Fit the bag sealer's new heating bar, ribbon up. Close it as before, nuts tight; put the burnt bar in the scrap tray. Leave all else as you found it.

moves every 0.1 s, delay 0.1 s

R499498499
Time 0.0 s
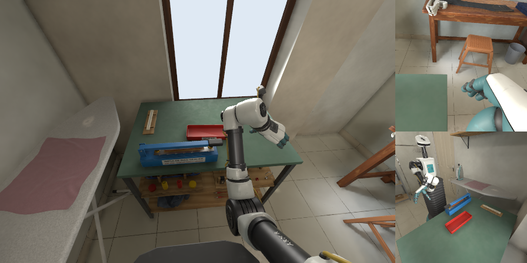C544 R567606362510588546595505470096t515488623i521606624m504606625r487607622l472604602e529616289 E495541

Rm500498500
Ri498500500m500481499r500489501l500498501
Ri496500500m500456485r500458494l502476507
Ri495500500m502444462r502436467l506446496
Rm502457456r503447447l507438468
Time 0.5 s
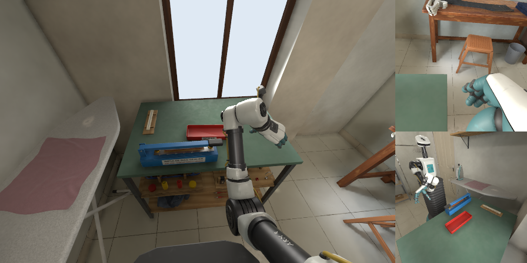C544 R567606362510588546595505470087t515488623i518605624m504574619r487580621l473591608e529616289 E495541

Ri498500500m502480467r502475452l504460454
Rm501495486
Rm500498493l501500485
Rm500500495r500500498l501500497
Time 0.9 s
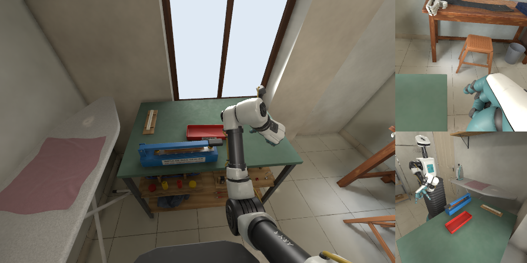C544 R567606362510588546595505470071t515488623i516605624m506543579r490540568l478539564e529616289 E495541

R499496499l501500498
R499490499e501492499
R499481499l500500498e501482498
R499472498l500500498e501473498
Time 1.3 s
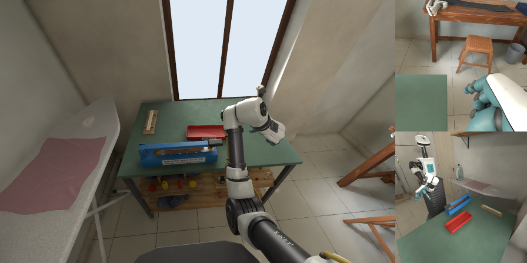C543 R566606363510588546595505470071t515488623i516605624m506543574r490540567l479539562e529617290 E495541

R499468498e501471499
R499470498e501472500
R499472499e501473500
R499476500e501475498
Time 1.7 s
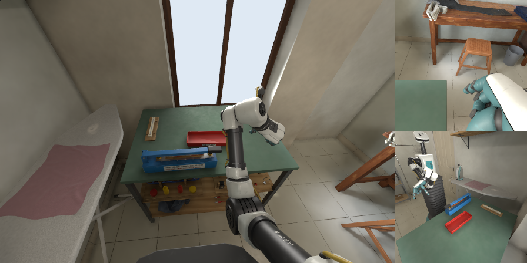C542 R566604365510588546595505470071t515488623i516605624m506543574r490540567l478539560e529616292 E495541

R499477500e501476497
R499476499e501476497
R499475498e501476498
R499477498e501477498
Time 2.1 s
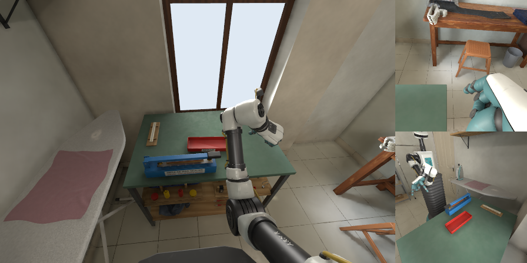C542 R566605367510588546595505470071t515488623i516605624m506543574r490540567l478539560e529616293 E495541

R499483499e501480496
R499490499e501487495
hold
hold
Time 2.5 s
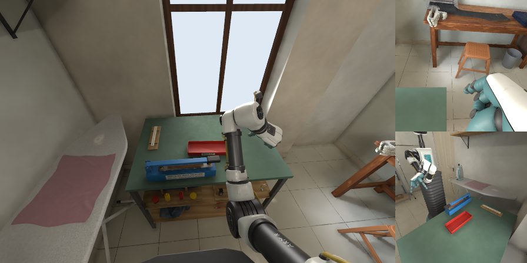C541 R566608367510588546595505470071t515488623i516605624m506543574r490540567l478539560e529616293 E495541

hold
hold
hold
B500500502
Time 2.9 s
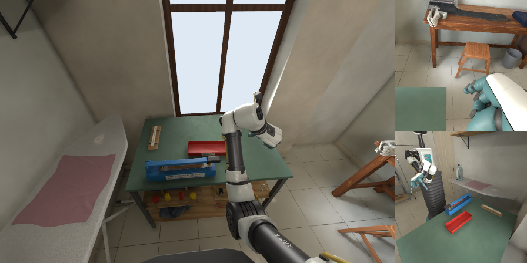C541 R566608367510588546595505470071t515488623i516605624m506543574r490540567l478539560e529616292 E495541

B497499509
B494499521
B490498534
B487497546
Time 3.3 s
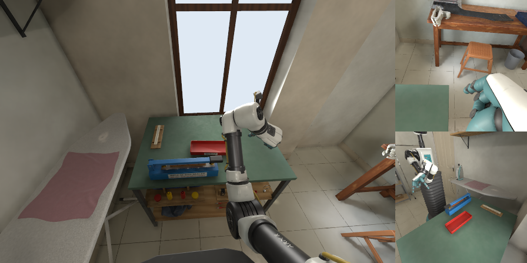C541 R566608367510588546595505470071t515488623i516605624m506543574r490540567l478539560e530616292 E495541

B484495556
B482495566
B481494572
B479494578
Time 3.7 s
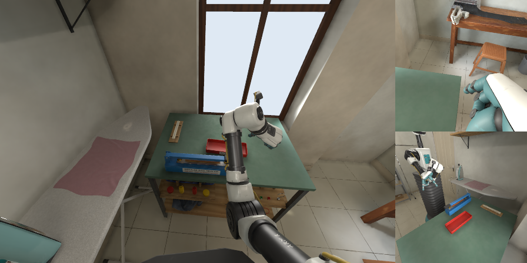C541 R566607367510588546595505470071t515488623i516605624m506543574r490540567l478539560e531616292 E495541

B478493581
B478494582
B478493581
B479494576
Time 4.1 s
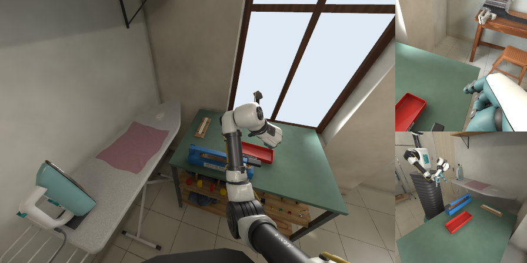C541 R566607367510588546595505470071t515488623i516605624m506543574r490540567l478539560e531616292 E495541

B481494569
B483495562
B485496553
B488497542
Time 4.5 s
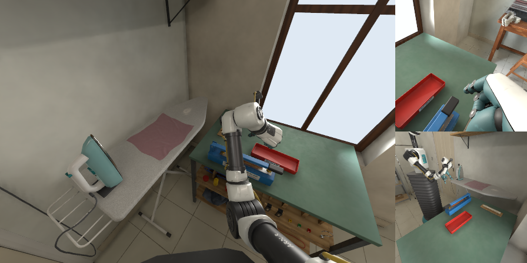C541 R566607367510588546595505470071t515488623i516605624m506543574r490540567l478539560e530616293 E495541

R498498500 B492498531
B496499517
hold
hold
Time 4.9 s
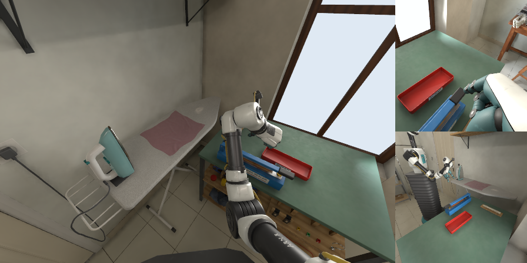C541 R566607367510588546595505470071t515488623i516605624m506543574r490540567l478539560e529616293 E495541

hold
hold
hold
E499500
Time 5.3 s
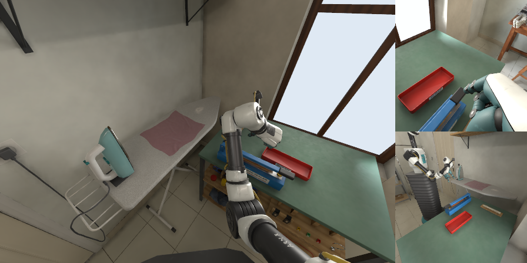C541 R566607367510588546595505470071t515488623i516605624m506543574r490540567l478539560e529616292 E495541

E483503
E455508
E424513
E405517
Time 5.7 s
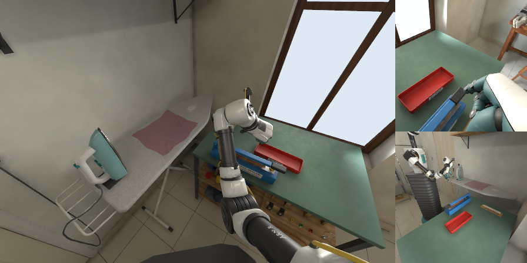C542 R553607373506588547598505479071t515488623i516605624m506543574r490540567l478539560e523615296 E490542

E408516
E432512
hold
hold
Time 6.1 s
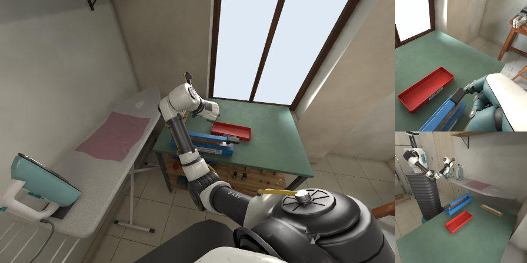C546 R501606386489588546599505514071t515488623i516605624m506543574r490540567l478539560e500614302 E469546

hold
hold
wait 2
R501492497500498499500t500502501i500498501
R503486497499496498500t500512501i499489501
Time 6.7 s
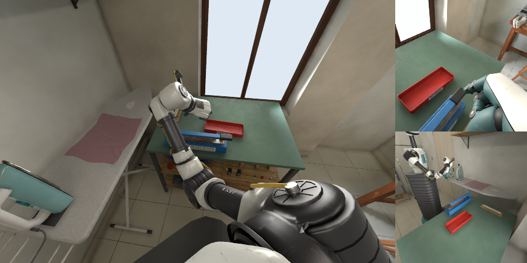C546 R496606386488588545598505518071t515488623i516605624m506543574r490540567l478539560e498614302 E467546

R507486505498494496500i499489501
R510494517497491495500t500513501i500486501
R516508529496486491500i500488500
R520519535495481488500t500505498i500494500
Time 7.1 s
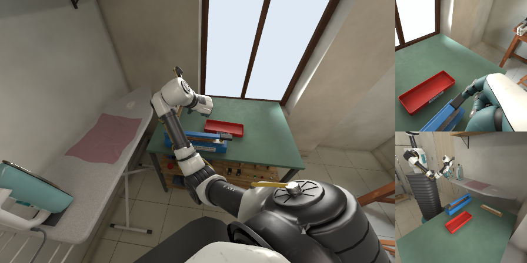C546 R498603388488590542597501525053t515500626i515593625m506543574r490540567l478539560e500613306 E467546

R523527533493477485500t500508500i500496500
R523528528492476484500t500504500i500498500
R524529522491475483500t500501500i500499500
R524529518490476482500t500508500i500491500m500500499r500500498l501500499
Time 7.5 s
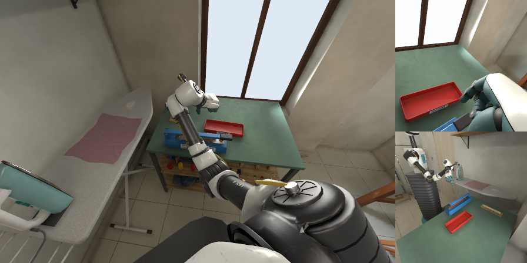C546 R506612400494595531585488551041t515508625i515585625m506543574r490540567l478539560e511614310 E467546

R524530514488476482500t500502500i500499500m500500501r500500499
R523530511488477483500t500509500i501490500m500500499
R524531507487477483500t500498500i500503500m500500501
R524531504486478484500
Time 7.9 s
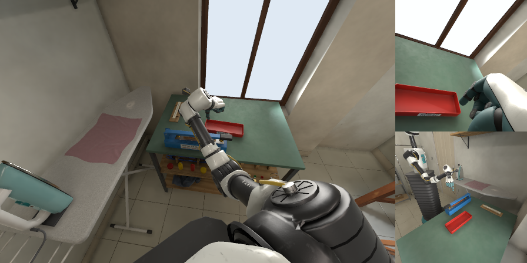C546 R516624406509598517561481577034t515512625i515580626m506543574r490540565l479539559e522616311 E467546

R526531501485479484500
R527533499484479485500
R527536497485480486500
R526535495486482488500
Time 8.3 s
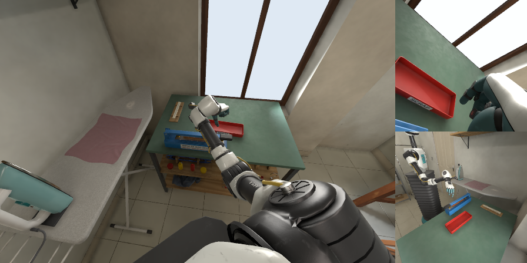C546 R526637407527596503533488594037t515510625i515583626m506543575r490540566l479539559e530617310 E467546

R520530495490487491500
R514522496494491495500
R506511497497496498500
R502503498
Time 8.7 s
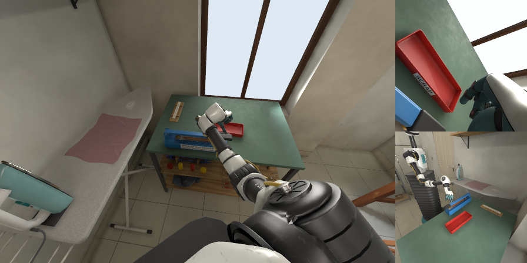C546 R535649406540592495514499599038t515510625i515583626m506543575r490540566l479539559e536618309 E467546

hold
hold
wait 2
R499496498
hold
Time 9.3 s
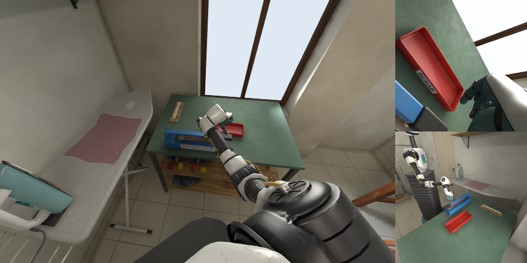C546 R536650406540592494513501599038t515510625i515583626m506543575r490540566l479539559e537618309 E467546

R499496498
hold
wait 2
R503506497t500502500i500498500
R506515495t500509499i500491499m500500498r500501499l500500499
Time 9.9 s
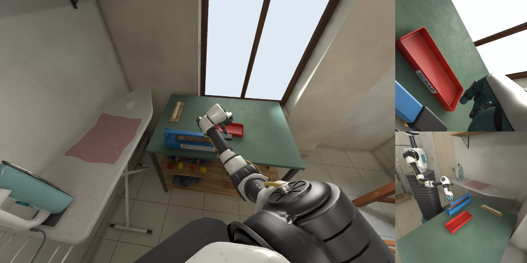C546 R535650406540592494513501599038t515510625i515583626m506543575r490540566l479539559e537618309 E467546

R511528492t500505500i500496500m500500499r500501500l500501500
R514534491501499499500t499500500i500501500r500500501l500500501
R514533492t500496500m500500501l500500501
R511524495
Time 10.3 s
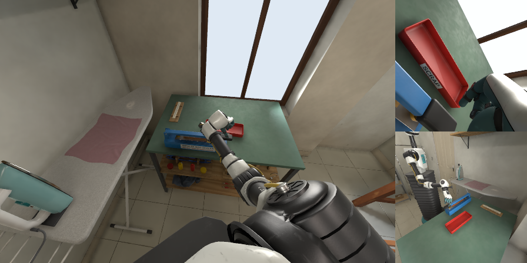C546 R539659404540591495513500599030t515515624i515578625m506543573r490540565l479539559e540620305 E467546

R505512498
hold
R499499499
hold
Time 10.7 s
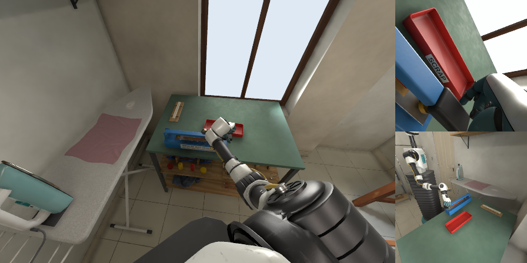C546 R542666403541591495512500599035t515512624i515581625m506543574r490540566l479539560e541621303 E467546

hold
Rt500506500i500495500
hold
Ri500495500
Rt500504500i500495500
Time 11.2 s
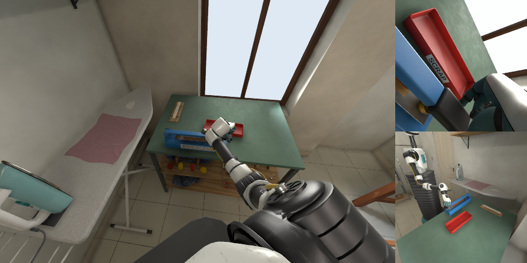C546 R542666403541591495512500599028t515517624i515577625m506543574r490540566l479539560e541621303 E467546

Rt500503500i500495500
Rt500503500i500495500
Rt500499500i500495500
Ri500495500
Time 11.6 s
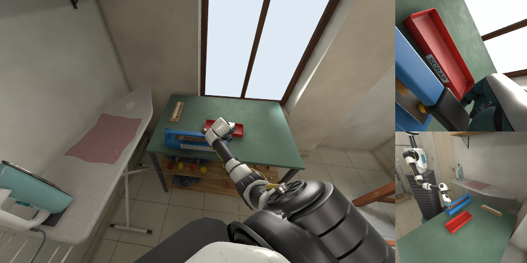C546 R542666403541591495512500599024t515519624i515572625m506543574r490540566l479539560e541621303 E467546

Ri500495500
Ri500497500
Rt501515497i502486496m500500499r500500499l500500499
Rt502530492i504473490m500500497r500500497l501500497
Rt504540486i506464483
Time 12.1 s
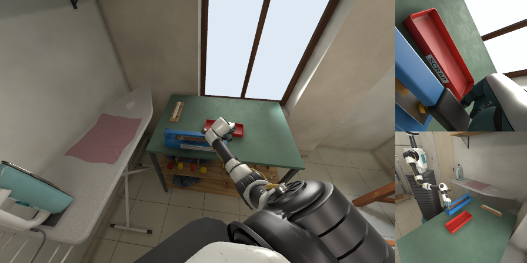C546 R542666403541591495512500599021t515519624i516568625m506543574r490540566l478539559e541621303 E467546

Rm500500497r500500497
Rt504539486i506463483m500500497r500500497l501500497
Rm500500497
R500495499500501501500m500500497r500500497
R500490499500501503500m500500497r500500497l500500498
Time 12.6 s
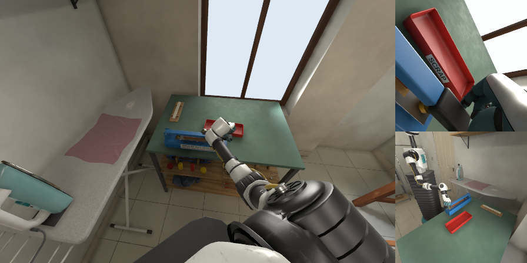C546 R542666403541591495512500599019t515521624i515567625m506544569r490540561l479539555e541621303 E467546

R500484499501500504500
R500479499501500505500i507463482m500500497r500501497l500501498
R499475499501500505500
R499479498501501505500
